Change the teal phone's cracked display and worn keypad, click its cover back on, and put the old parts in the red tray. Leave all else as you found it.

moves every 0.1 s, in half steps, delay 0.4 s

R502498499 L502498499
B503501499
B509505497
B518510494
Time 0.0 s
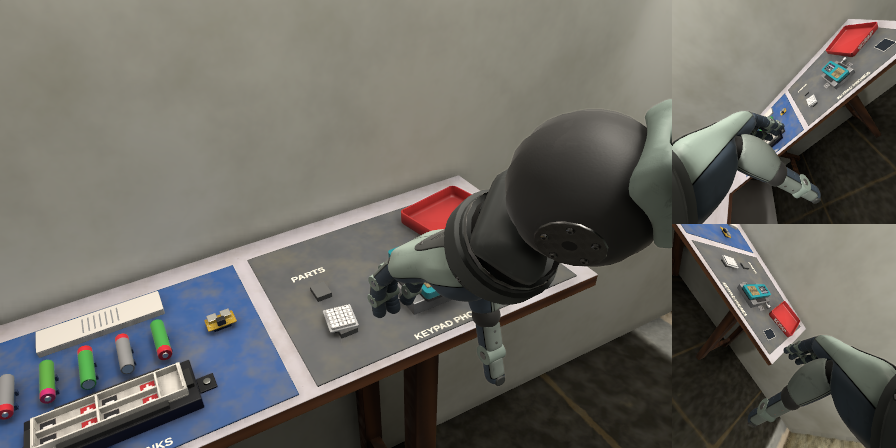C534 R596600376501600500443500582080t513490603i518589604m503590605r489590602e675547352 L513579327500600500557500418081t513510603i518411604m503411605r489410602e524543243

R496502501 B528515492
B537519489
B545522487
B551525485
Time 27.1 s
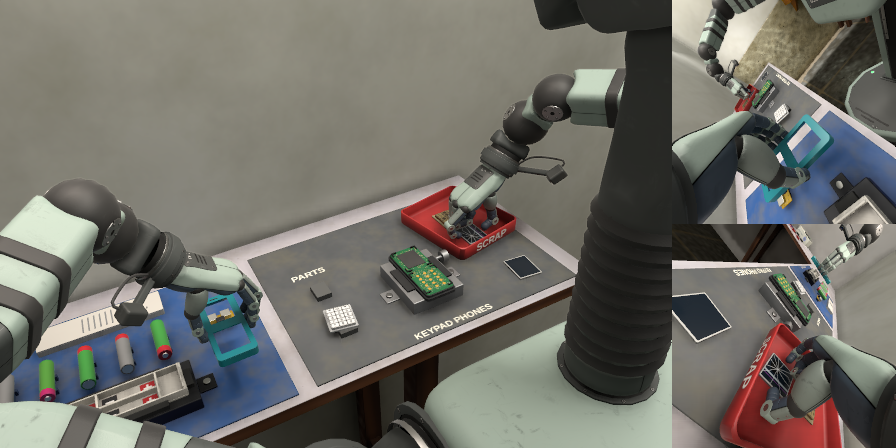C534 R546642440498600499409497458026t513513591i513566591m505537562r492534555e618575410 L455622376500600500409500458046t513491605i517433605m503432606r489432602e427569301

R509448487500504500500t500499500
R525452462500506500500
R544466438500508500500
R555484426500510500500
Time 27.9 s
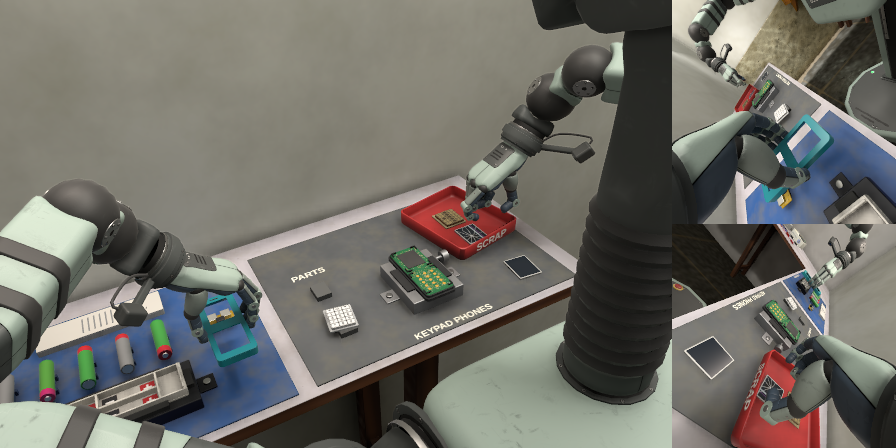C534 R552628431498600499407498463027t513512591i513566591m505537562r492534555e627571403 L455622376500600500409500458046t513491605i517433605m503432606r489432602e427569301

R509540487
R503532495
R502520499
R502510499
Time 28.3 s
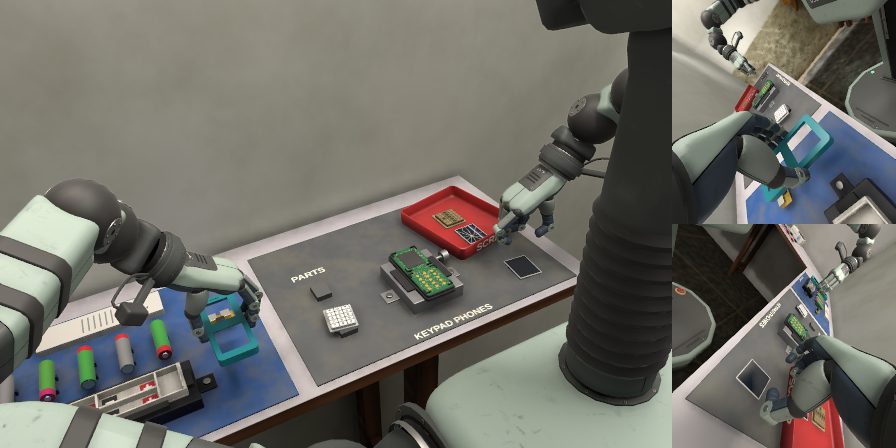C534 R561632419497600500405498468027t513512591i513566591m505537562r492534555e641580395 L455622376500600500409500458046t513491605i517433605m503432606r489432602e427569301

hold
hold
hold
hold
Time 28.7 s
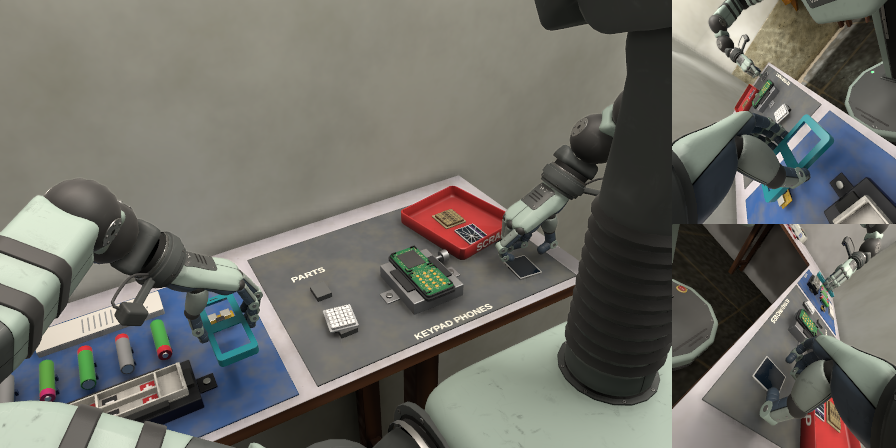C534 R562638418498600500405498468027t513512591i513566591m505537562r492534555e643584395 L455622377500600500409500458046t513491605i517433605m503432606r489432602e427569301

R496508498
R495518497
R496520498
R499516498
R500512497
hold
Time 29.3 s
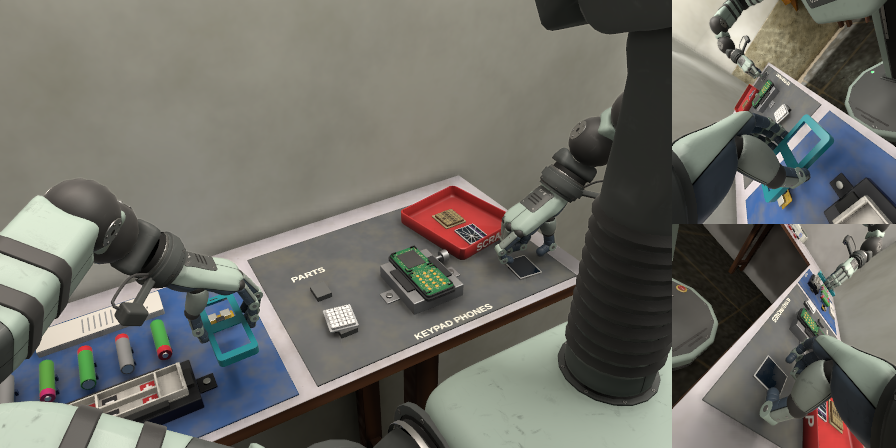C534 R561640418497600499405497468027t513512591i513566591m505537562r492534555e643584395 L455622376500600500409500458046t513491605i517433605m503432606r489432602e427569301

R502502499
Rt500502500i500498500
Rt501506500i501495500
Rt501509500i501492500
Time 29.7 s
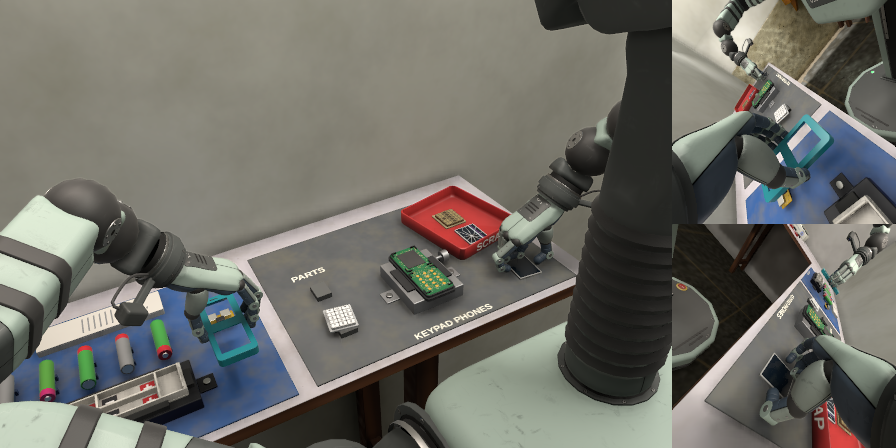C534 R561643418497600500405497468027t513512591i513566591m505537562r492534555e643585396 L455622376500600500409500458046t513491605i517433605m503432606r489432602e427569301

Rt501510500i500495500
Rt500503500i500499500
Rt500499499i501497499m500500499r500500499
Rt500500498i501495498m500500497r500500497
Rt500501499i501494499
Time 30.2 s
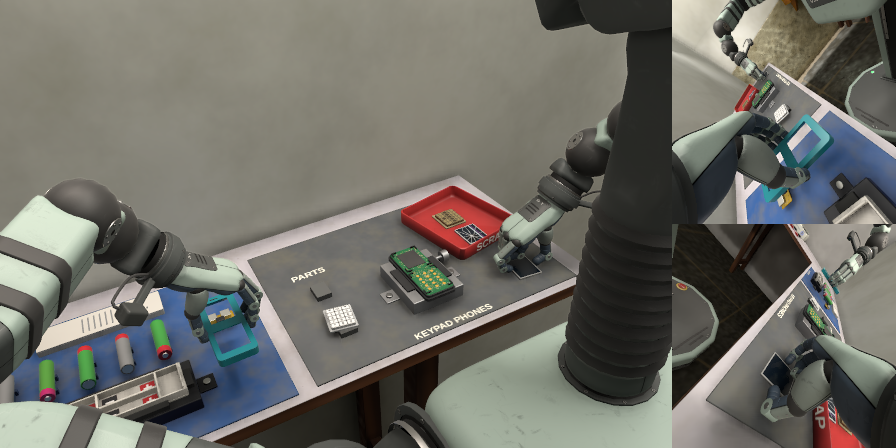C534 R561643418497600500405497468021t514516591i514562591m505537562r492534555e643585396 L455622376500600500409500458046t513491605i517433605m503432606r489432602e427569301

Rt500504499m500500497
Rm500500497r500500498
Rr500500498
Rm500500497r500500498
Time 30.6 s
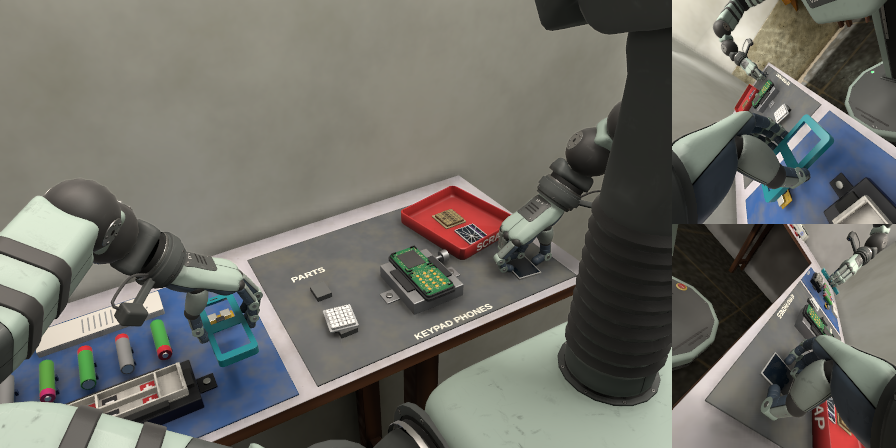C534 R561643418497600500405497468021t514515591i514562591m505537561r492534554e643585396 L455622376500600500409500458046t513491605i517433605m503432606r489432602e427569301

R502494499
R502488499m500500498r500501498
R499478498
R499468498
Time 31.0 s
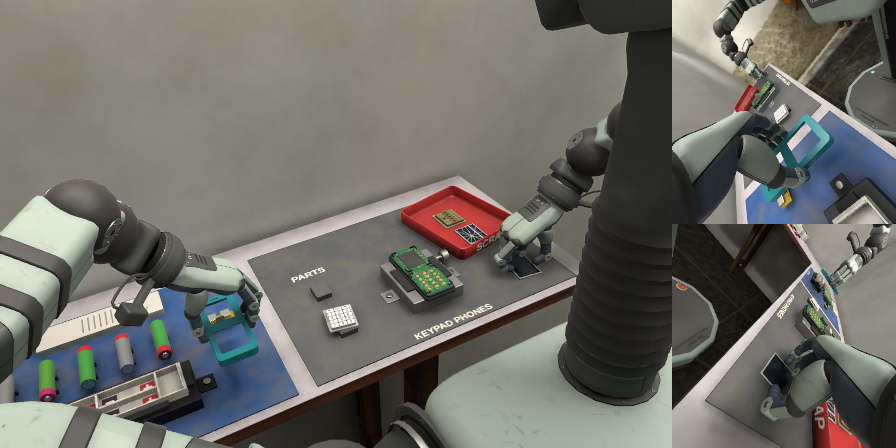C534 R561643418497600500405497468021t514516591i514562591m505537557r492534551e643585396 L455622376500600500409500458046t513491605i517433605m503432606r489432602e427569301

R497454497
R489442496500498500500r500501499
R461446497499494498500
R431458499500492500500
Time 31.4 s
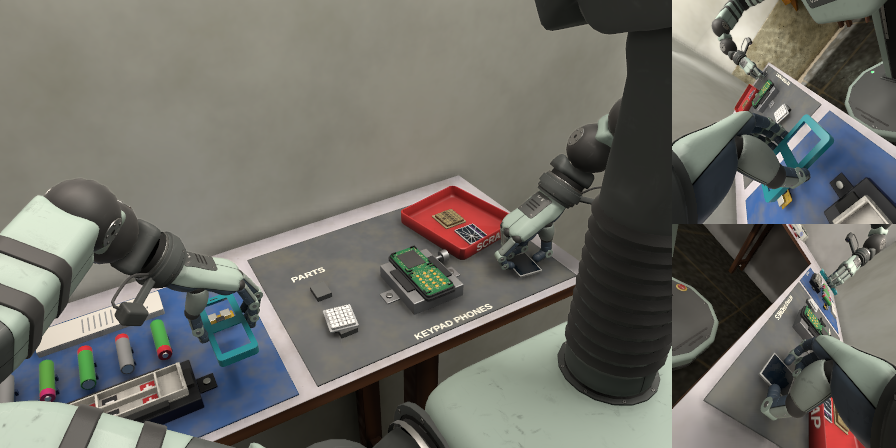C534 R561641418497600500405497468021t514516591i514562592m505537555r492534549e643584395 L455622377500600500409500458046t513491605i517433605m503432606r489432602e427569301

R411476498500492500500
R404490499500492500500
R402498497500492500500
R405500497500492503500
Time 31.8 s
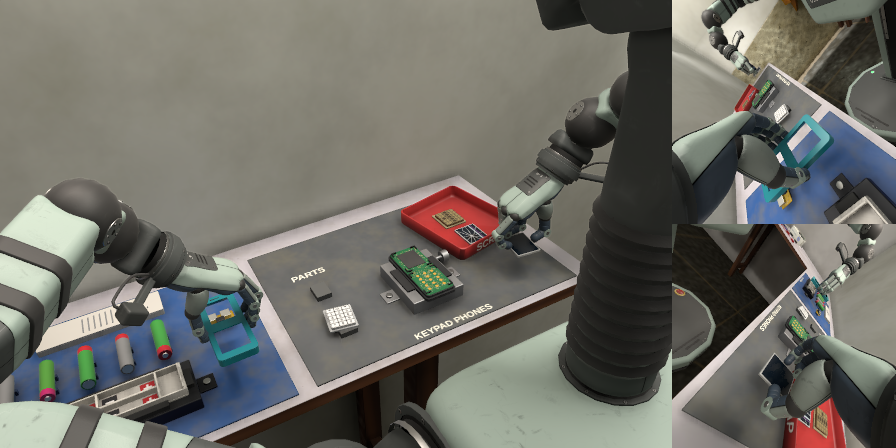C534 R557631418498600499406498467021t514516591i514562592m505537555r492535548e640578396 L456622376500600500409500458046t513491605i517433605m503432606r489432602e427569301

R415502497500492503500e425492533
R426504498501494502500e431498528
R441508499501496502500
R456512498
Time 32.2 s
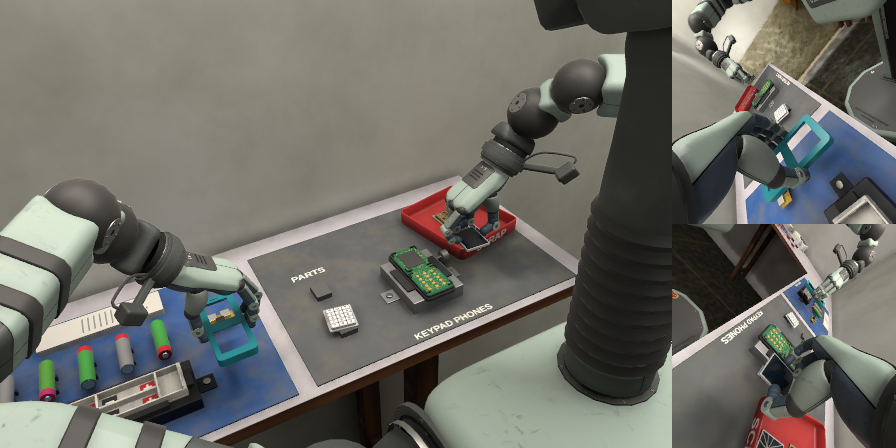C534 R538628418499600499408498461021t514516591i514562592m505537555r492536548e623569404 L455622377500600500409500458046t513491605i517433605m503432606r489432602e427569301

R479516500
R494514500
R502508499
R503504497
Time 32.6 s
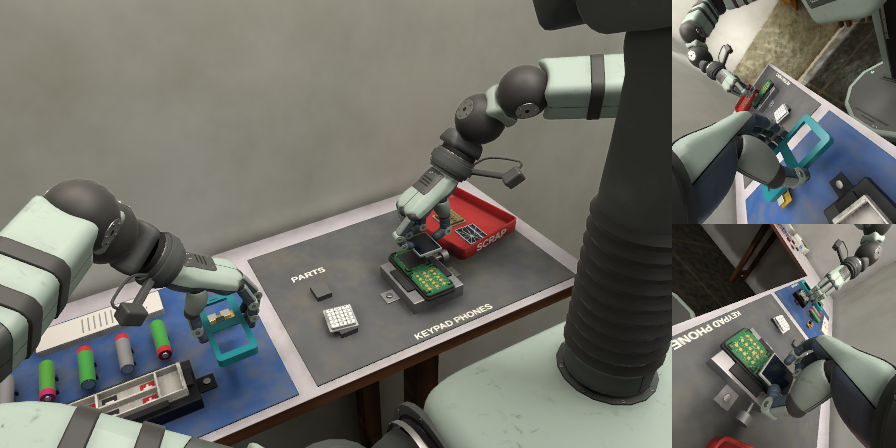C534 R521629418498600499410498457021t514516591i514562592m505537555r492536548e609568410 L455622376500600500409500458046t513491605i517433605m503432606r489432602e427569301

hold
hold
hold
R503504500497500497500
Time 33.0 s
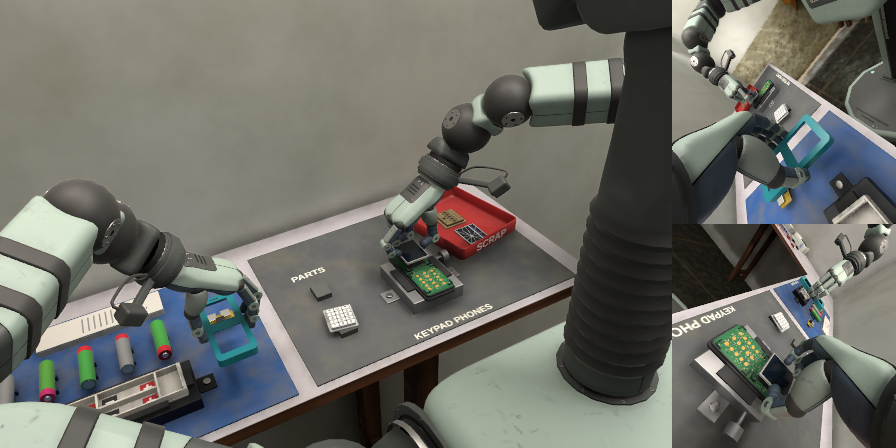C534 R518632418497600499410497457021t514516591i514562592m505537555r492536548e606569411 L455622376500600500409500458046t513491605i517433605m503432606r489432602e427569301

R503510500495500497500
R502510499
R502508499 Lt501485498i501507499
R502506499
R502506499
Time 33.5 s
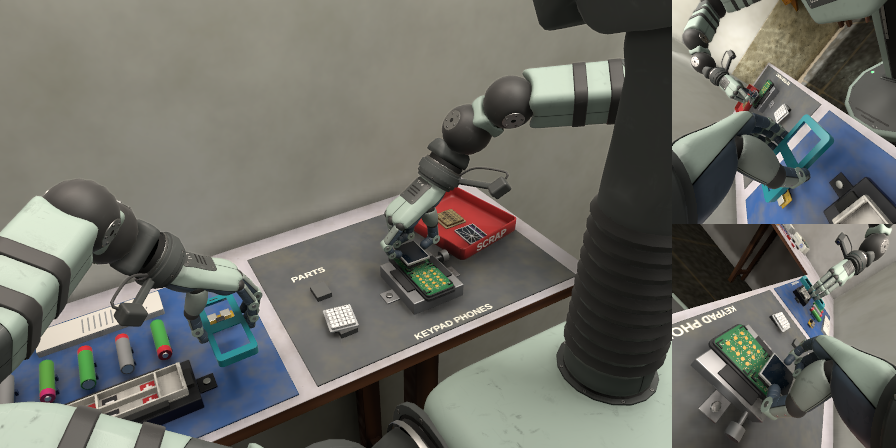C534 R518632418498600498410498457021t514516591i514562592m505537555r492536548e605569411 L455622376500600500409500458046t513491605i517433605m503432606r489432602e427569301

hold
R502502499
hold
hold
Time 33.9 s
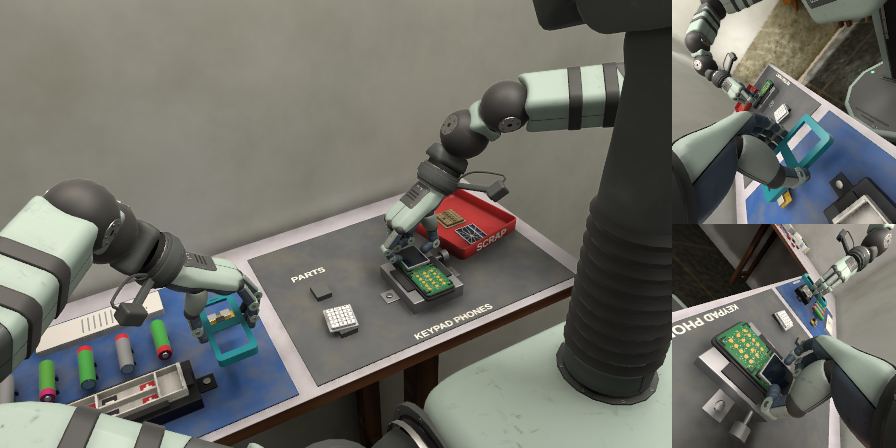C534 R518634418499600496410497457021t514516591i514562592m505537555r492536548e605570412 L455622376500600500409500458046t513491605i518433605m503432606r489432602e427569301

hold
R502500499t500501500i500497499
Rt499500500i500499500
R502498499t500499500i500501500
hold
R502494499t500498500i500502500
R502488499t500497500i500504500m500500503r500499503
R502480499m500500505r500499504
R499474496t499500500i500501500m500500505r500498505
R486472483500502500500t500501500m500500505r500499504
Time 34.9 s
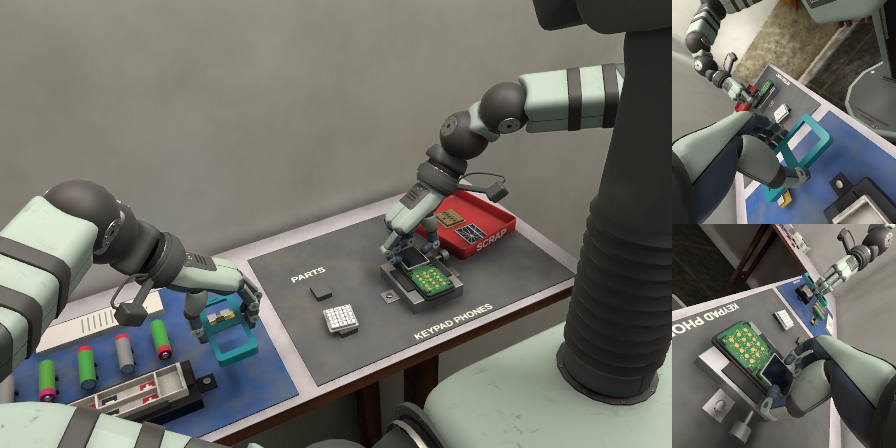C534 R518635418499600496410498457022t514515591i514563592m505537555r492536548e605570412 L455622376500600500409500458046t513491605i518432605m503432606r490432602e427569301

R467474468500506500500r500500503
R447484451502510499500r500500502
R432494437503514500500m500500501
R426498432501516502500r500500501e443496504 Lt499485498i499507499
